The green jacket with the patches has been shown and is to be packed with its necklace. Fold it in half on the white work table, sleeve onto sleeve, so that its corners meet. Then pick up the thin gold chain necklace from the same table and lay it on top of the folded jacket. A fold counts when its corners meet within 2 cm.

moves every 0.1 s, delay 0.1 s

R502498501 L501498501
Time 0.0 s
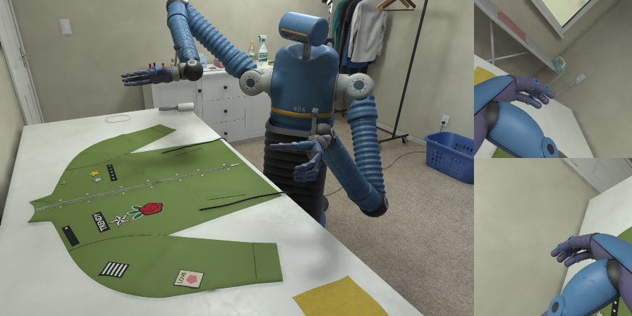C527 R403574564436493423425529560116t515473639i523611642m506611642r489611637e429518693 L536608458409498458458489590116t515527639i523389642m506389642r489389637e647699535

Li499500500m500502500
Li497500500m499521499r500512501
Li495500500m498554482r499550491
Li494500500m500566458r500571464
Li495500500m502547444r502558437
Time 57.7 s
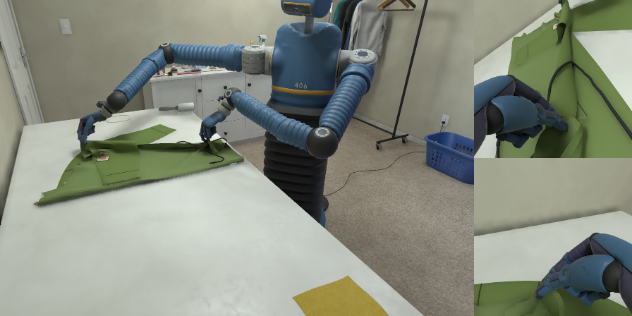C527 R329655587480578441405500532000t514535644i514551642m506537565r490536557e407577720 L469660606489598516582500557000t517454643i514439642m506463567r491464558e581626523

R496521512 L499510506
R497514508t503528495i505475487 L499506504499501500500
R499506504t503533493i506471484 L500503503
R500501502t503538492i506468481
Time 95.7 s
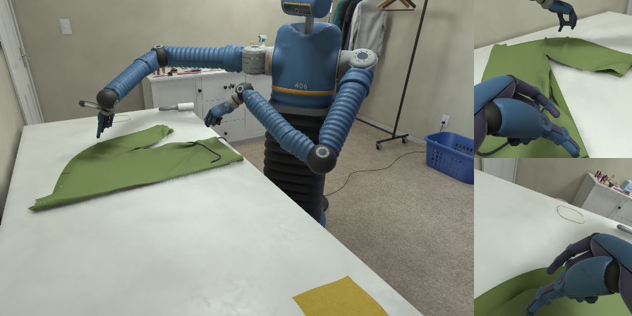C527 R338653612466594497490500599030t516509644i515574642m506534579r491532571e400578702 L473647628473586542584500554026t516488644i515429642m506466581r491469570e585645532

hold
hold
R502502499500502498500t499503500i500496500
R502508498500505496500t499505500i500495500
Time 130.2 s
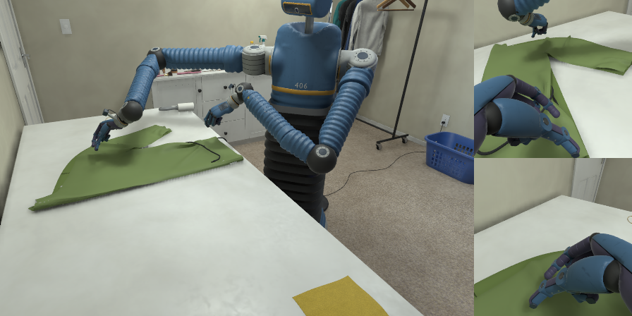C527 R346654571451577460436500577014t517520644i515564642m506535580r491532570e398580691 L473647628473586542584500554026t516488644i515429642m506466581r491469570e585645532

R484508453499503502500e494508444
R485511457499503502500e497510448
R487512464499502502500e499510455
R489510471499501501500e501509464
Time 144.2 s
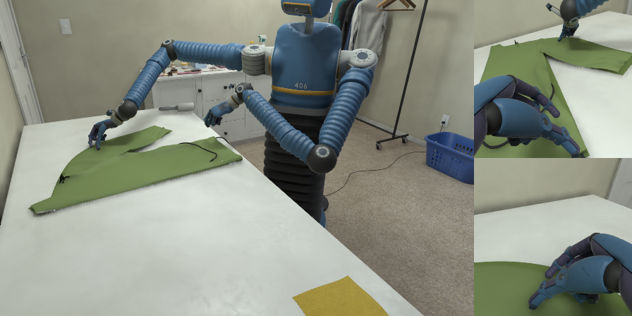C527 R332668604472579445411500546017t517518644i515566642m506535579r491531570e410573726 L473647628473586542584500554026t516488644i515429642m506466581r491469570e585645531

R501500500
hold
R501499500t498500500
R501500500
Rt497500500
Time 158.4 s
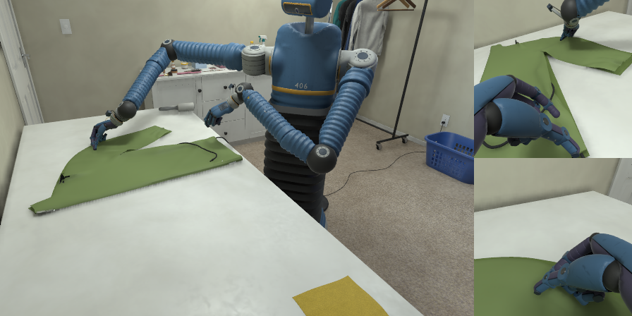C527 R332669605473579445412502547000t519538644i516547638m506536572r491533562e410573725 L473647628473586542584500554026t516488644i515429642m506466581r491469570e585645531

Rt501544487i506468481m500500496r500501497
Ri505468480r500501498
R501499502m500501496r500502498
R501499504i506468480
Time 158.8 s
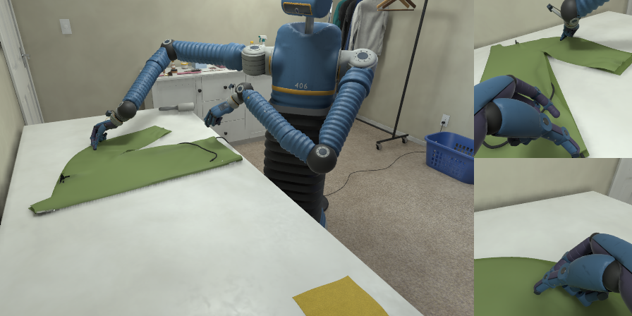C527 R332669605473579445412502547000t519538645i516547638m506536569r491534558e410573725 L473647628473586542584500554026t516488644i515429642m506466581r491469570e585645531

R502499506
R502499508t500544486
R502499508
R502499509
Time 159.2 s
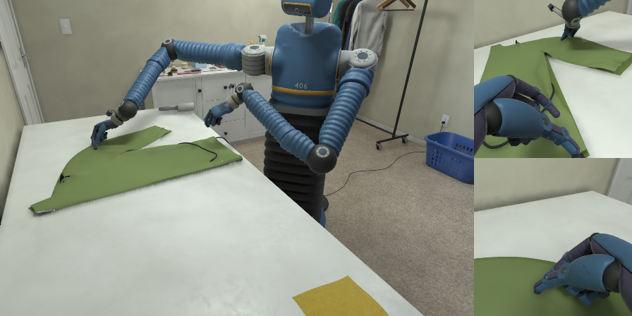C527 R332669606473579445412502547000t520539645i516547638m506537566r491536557e410573727 L473647628473586542584500554026t516488644i515429642m506466581r491469570e585645531

R502499508i506467480
R502499507
R501497505
R501494503t500544486i506467479
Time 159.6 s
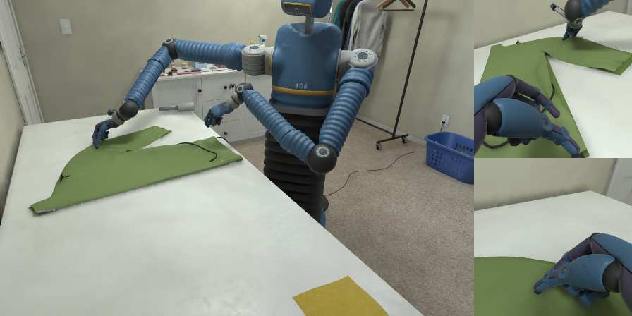C527 R333669608473579445412502547000t520539644i516547639m506537566r491536557e411572728 L473647628473586542584500554026t516488644i515429642m506466581r491469570e585645531

R501494502
hold
Rt495498500i499507504m500498503r500498503
Rt495501499i499503504m500497514r500495513
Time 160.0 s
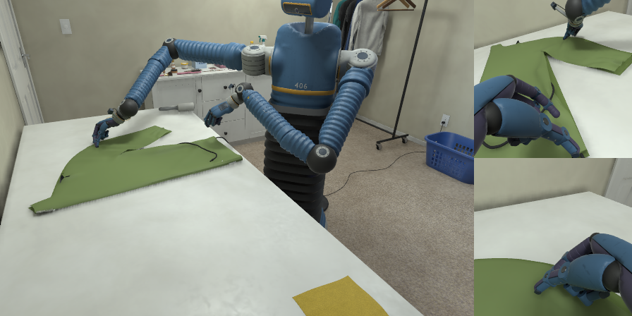C527 R333668609473579445412502547000t519539644i516547639m506537566r491536557e412572729 L473647628473586542584500554026t516488644i515429642m506466581r491469570e585645531

Rt496503499i499501503
Ri500495500
Rt498504499i500493499
Ri500493499
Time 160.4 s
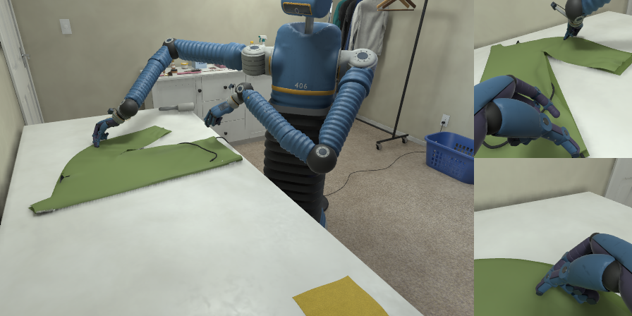C527 R333668609473579445412502547000t516538643i515550643m506534577r491531570e412572729 L473647628473586542584500554026t516488644i515429642m506466581r491469570e585645531

Ri501492499
Rt499504500i502492497
Rt501523496i505476488m500501500r500501498
Rt503541489i508463476m500501497r500500496
Rt504550483i510457469m500500496r500500496
Rt503549484m500500496r500501496
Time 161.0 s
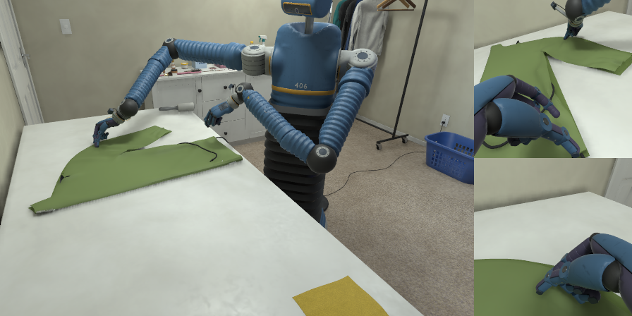C527 R333668609473579445412502547000t517540643i514548643m506534576r491531567e412572729 L473647628473586542584500554026t516488644i515429642m506466581r491469570e585645531

Rt503548484m500500496r500501496
Rt503547484r500501496
Rm500500496r500501497
Rr500501497
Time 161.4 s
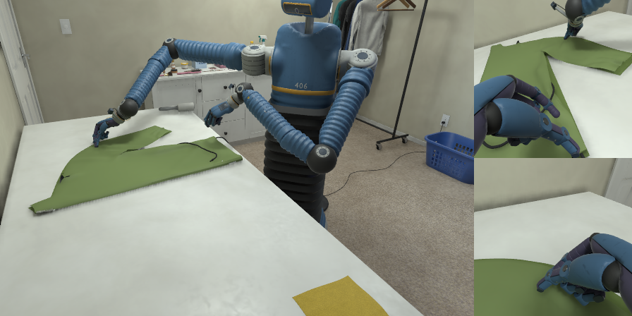C527 R333668609473579445412502547000t517543643i514550644m506535574r491533562e412572729 L473647628473586542584500554026t516488644i515429642m506466581r491469570e585645531

Rr500501497
Rm500500496r500501498
Rr500502498
hold
Rm500500496
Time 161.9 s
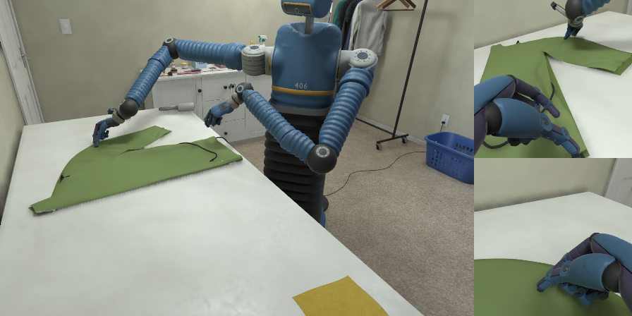C527 R333668609473579445412502547000t517543643i514550644m506535572r491535558e412572729 L473647628473586542584500554026t516488644i515429642m506466581r491469570e585645531

hold
hold
Rm501500496
hold
hold
Rm500501497
hold
hold
Rm500501497
hold
hold
Rm500501497
hold
hold
Rm500501498
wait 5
R501497501i510456472
R503491503t502537488i509459474m500501500r500500501
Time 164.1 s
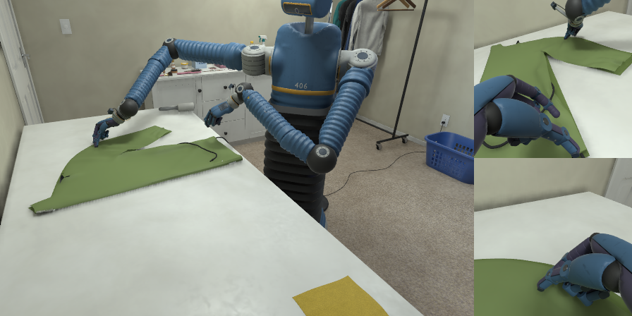C527 R333668609473579445412502547000t517544643i514551644m507536568r491536558e412572729 L473647628473586542584500554026t516488644i515429642m506466581r491469570e585645531

R507484506t499511499i504481489m500499505r500498506
R515480513501502500500t498483502i501506497r500498506
R523479520502503499500t497476502i500515499m500499510r500496509
R531483527502504499500t498478501i500514501r500498508
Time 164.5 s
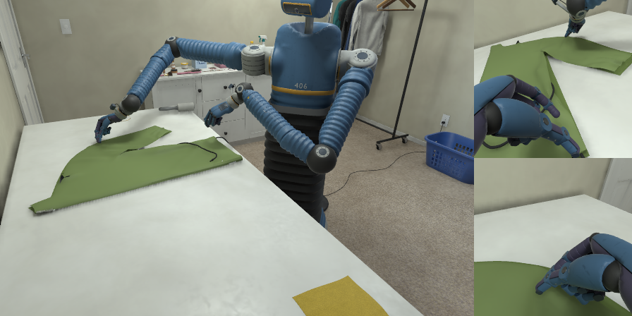C527 R337662613472580446413502548000t517536644i515553641m506534572r491533564e414570733 L473647628473586542584500554026t516488644i515429642m506466581r491469570e585645531

R536487532502504499500t498487500
R539491535502504498500m500501503e523492530
R540493536502504498500
R540496535502504498500
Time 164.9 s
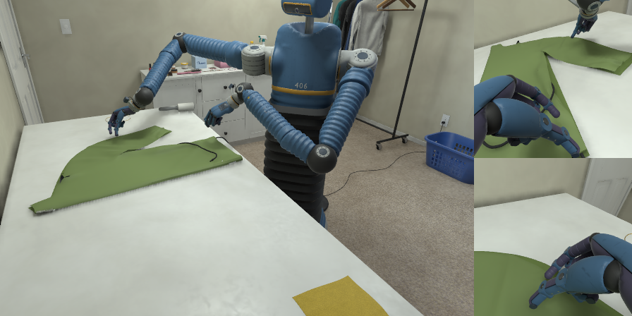C527 R351658627470582450416502554014t516520645i515565642m506533578r491532571e423566746 L473647628473586542584500554026t516488644i515429642m506466581r491469570e585645531

R540498534502503499500t499498499m500501503
R541500534502503499500
R542501534502503498500
R542502533501503498500
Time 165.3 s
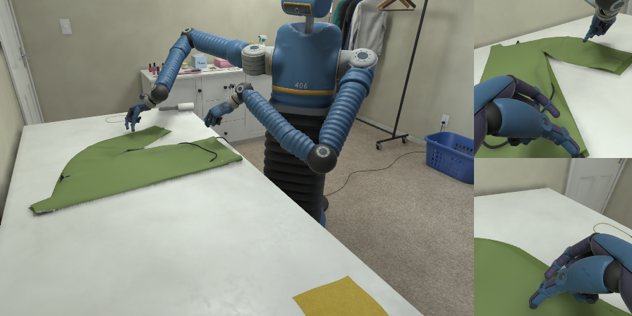C527 R368658642469583454419502558015t516520644i515565643m506533580r491532571e434561757 L473647628473586542584500554026t516488644i515429642m506466581r491469570e585645531

R542503532502503499500e526493521
R541504530502504499500m500501501
R539504526502504498500
R534504521
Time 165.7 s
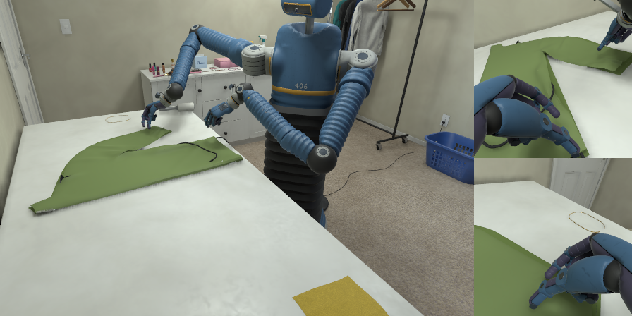C527 R385660655468585458422502562015t516520644i515565643m506534580r491532571e445557766 L473648628473586542584500554026t516488644i515429642m506466581r491469570e585646531

R530505517501501499500
R523504512
R517502508
R509501504
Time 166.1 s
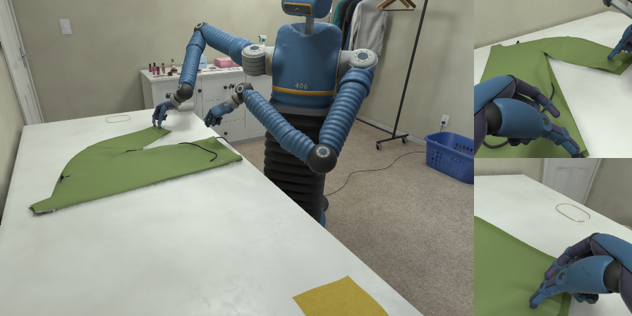C527 R396663662468586459423502564015t516520644i515565643m506534580r491532571e452555771 L473647628473586542584500554026t516488644i515429642m506466581r491469570e585645531

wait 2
Rm500501502
hold
R502500501
R503504502
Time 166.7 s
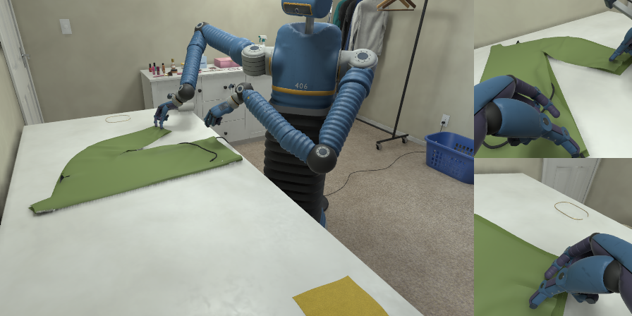C527 R397663662468586459423502564015t516520644i515565643m506534581r491532571e453554771 L473647628473586542584500554026t516488644i515429642m506466581r491469570e585645531

R503507502500501500500m500500501
R503508502
R502506501
R502503501
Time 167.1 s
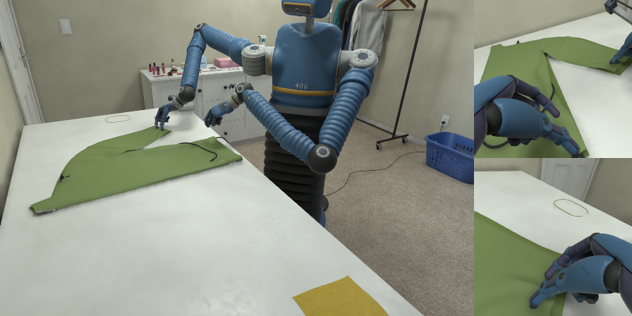C527 R398666663468586460423502564015t516520644i515565643m506534581r491532571e452556771 L473647628473586542584500554026t516488644i515429642m506466581r491469570e585645531

R502501502m501500500
R501500501t498498500
R501500501t498497500
Rt498501500i500497500
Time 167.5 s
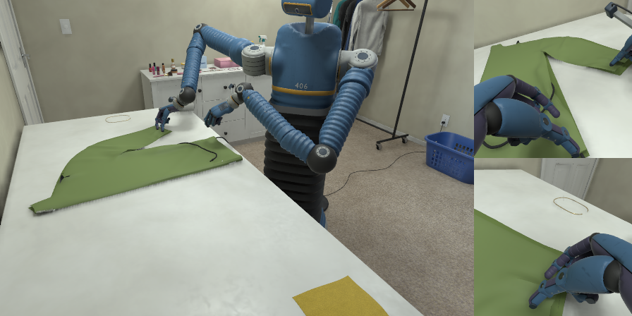C527 R398668663468586460423502564015t517520645i515565643m506534581r491532571e451556771 L473647628473586542584500554026t516488644i515429642m506466581r491469570e585645531

Rt498505500i500494500
hold
Rt498505500i500494500
Rt498505500i500494500
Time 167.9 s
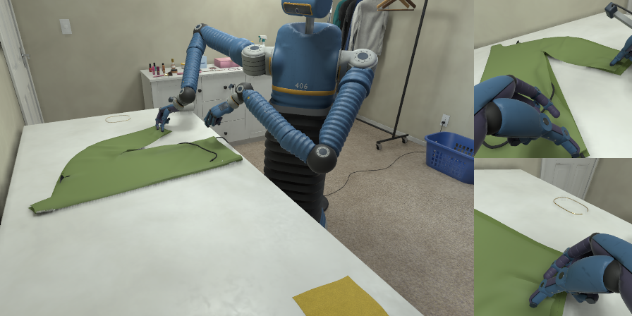C527 R398668663468586460423502564011t517522645i515561643m506534581r491532571e451556771 L473647628473586542584500554026t516488644i515429642m506466581r491469570e585645531

Ri500493499
Rt498505500i500493499
Ri500493499
Ri500494500
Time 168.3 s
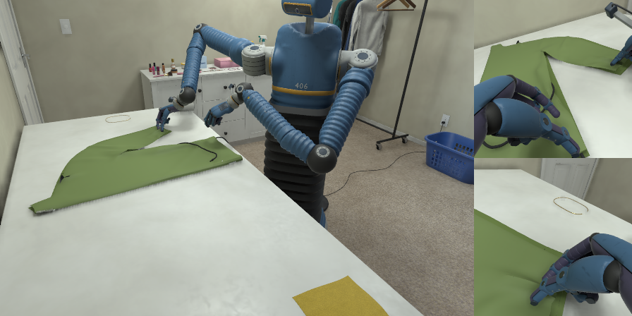C527 R398668663468586460423502564006t517524645i515555643m507534580r491532571e451556771 L473648628473586542584500554026t516488644i515429642m506466581r491469570e585645531

Rt498505500i500494500
Ri500494499
Ri500493499
Ri500497499
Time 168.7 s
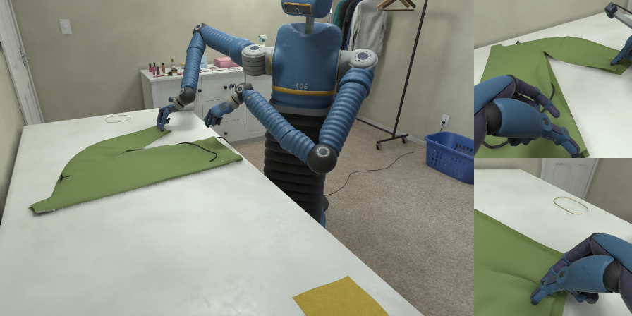C527 R398668663468586460423502564002t517525645i515550643m507534580r491532571e451556771 L473647628473586542584500554026t516488644i515429642m506466581r491469570e585645531

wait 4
Rt498501500
Rt499517500i503483492m500500498r500500498
Rt501535496i506468482m500500496r500500496
Rt502549490i507461472m500500496
R501497501m500500496r500501496
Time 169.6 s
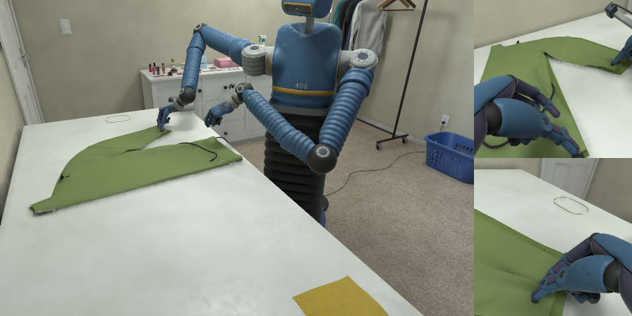C527 R398668663468586460423502564000t517527645i516546642m506535578r491532568e451556771 L473647628473586542584500554026t516488644i515429642m506466581r491469570e585645531

R501495502t502548489m500500496r500501496
R502494505t502548489
R503495507i508461472m501500496r500501497
R503497508t502548489i508460472r500501497
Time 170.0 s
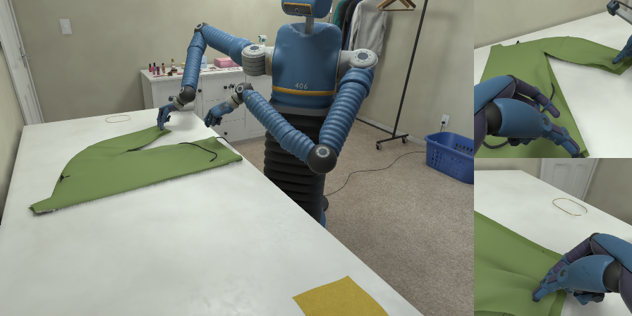C527 R398666664468586460423502564000t517529644i516547642m506536576r491533563e453555771 L473648628473586542584500554026t516488644i515429642m506466581r491469570e585645531

R503499508m500500496r500501497
R502500507r500501497
R502500505i509459472
R501499503m500500496r500502498
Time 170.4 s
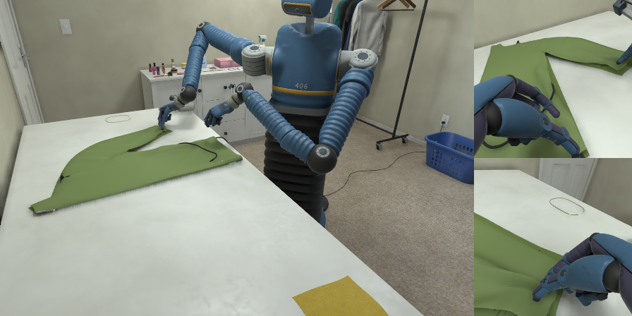C527 R399667667468586460423502564000t517530644i515547642m506536575r491534559e455554773 L473647628473586542584500554026t516488644i515429642m506466581r491469570e585645531

hold
R501498501
Rm501500496
hold
R501498502
R501498504m500500496
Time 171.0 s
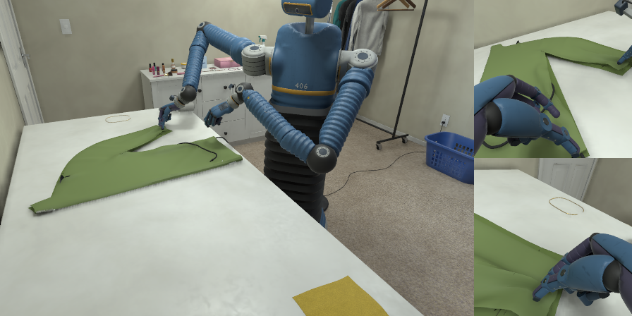C527 R399667668468586460423502564000t516530644i515547642m507536574r491536558e456554773 L473647628473586542584500554026t516488644i515429642m506466581r491469570e585645531

R501498506
R501498507
R501499506
R501500504
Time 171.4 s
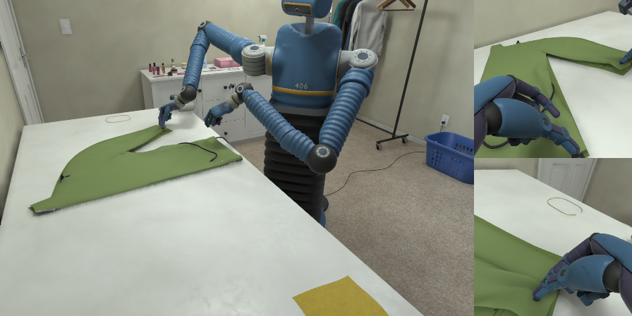C527 R399667670468586460423502564000t516530644i515547642m506537573r491536558e458553774 L473647628473586542584500554026t516488644i515429642m506466581r491469570e585645531

Rt502542492i508464476m500500497r500499501
Rt500518499i503486490m500499501r500497505
Rt499491501i500514499m500498505r500498506
Rt498481499i499524500m500499503r500497509
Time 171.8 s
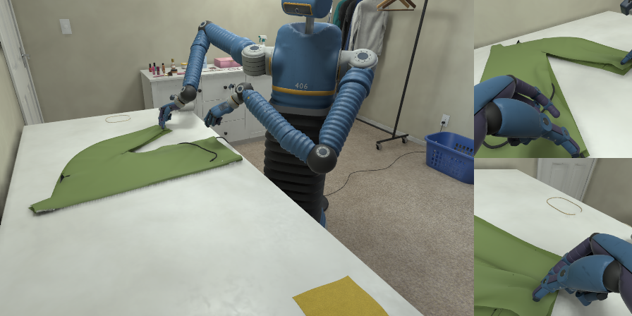C527 R399667670468586460423502564000t517530645i515549642m506536574r491534561e458553774 L473648628473586542584500554026t516488644i515429642m506466581r491469570e585645531

Rt498478498i500526501m500500503r500498508
Rt497481498i500513501m500500503
Rt498488498i501505500
Rt497492499i500501501m500500503
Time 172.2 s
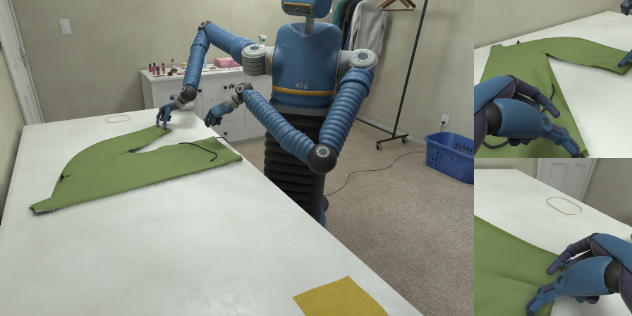C527 R399667670468586460423502564031t516508644i515573642m506534578r491531570e458553774 L473647628473586542584500554026t516488644i515429642m506466581r491469570e585645531

Rt499508501i501495499m501500501
Rt500526502i501480495m501500498r500501497
Rt502543500i503467488m501500496r500500496
Rt501542497i503470488m500500496r500500496
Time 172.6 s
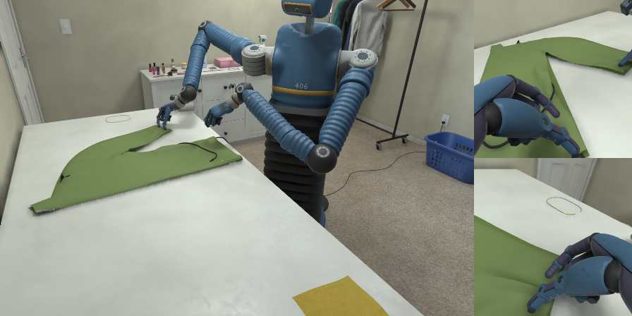C527 R399667670468586460423502564012t517521646i516559638m507536578r491532568e458553774 L473647628473586542584500554026t516488644i515429642m506466581r491469570e585645531

Rt497486498i498516506m500498503r500499503
Rt496474497i497526508m500497504
Rt496471496i496528507
Rt497482496i499510501
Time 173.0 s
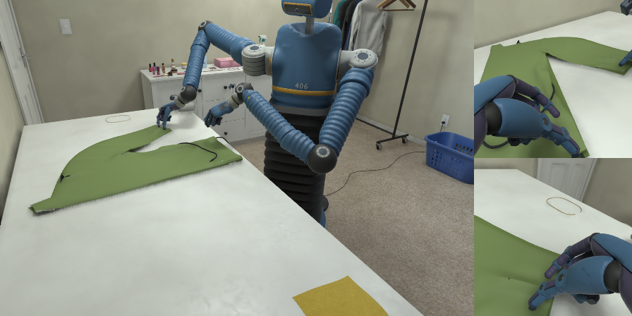C527 R399667670468586460423502564024t516513644i515570642m506535579r491531570e458553774 L473647628473586542584500554026t516488644i515429642m506466581r491469570e585645531

Rt497488497
Rt497492497
Ri500499500
Rt498497498
Rt498498498i501498500
Rt498499499
Rt499503500i500498500
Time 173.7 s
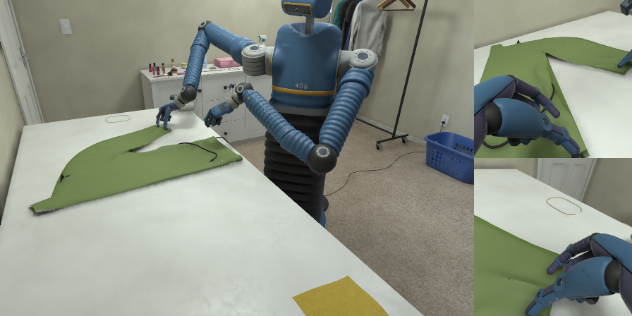C527 R399667670468586460423502564032t515506644i515573642m506534580r491531570e458553774 L473647628473586542584500554026t516488644i515429642m506466581r491469570e585645531

Rt500504500
Ri500498500
Ri500499500
hold
Rt499500500
R500498501499500499500
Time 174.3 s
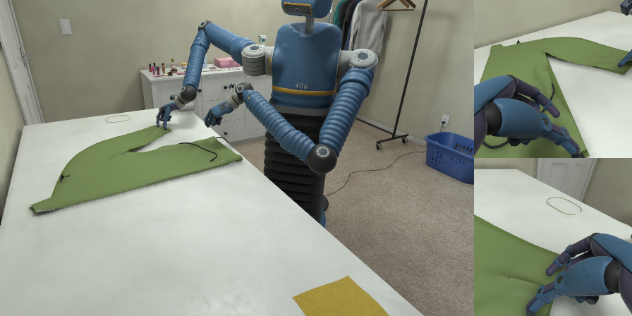C527 R399667670468586460423502564028t516510644i515571642m506535580r491531570e458553774 L473647628473586542584500554026t516488644i515429642m506466581r491469570e585645531

R499498502495499494500
R499498503492499491500
R500498504
R500498504498500498500
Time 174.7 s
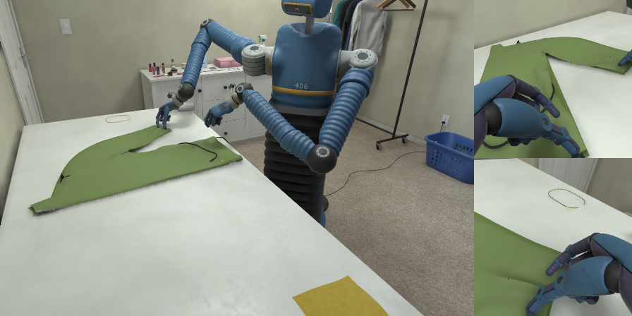C527 R398667671476585453423513563028t516510644i515571642m506535580r491531570e461550776 L473647628473586542584500554026t516488644i515429642m506466581r491469570e585645531

R499498504
R499498504i499501500
R499499505i499502500
R499499506i499503500
